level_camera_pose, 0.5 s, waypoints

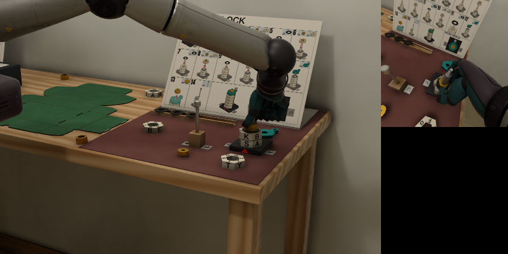R 144 405 1208, -33 93 16, 46 1 89, 20, tips 17 23 107, 17 71 107, 6 44 74, -10 40 66, -21 39 59. Base. Camera 465, 0 32 95, 100 -1 0
R536601552467593516546501589020t500500500i500500500m500500500r500500500l500500500 B500500500

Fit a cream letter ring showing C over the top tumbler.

R536584551467593516546501589032t498490504i498510504l500500501
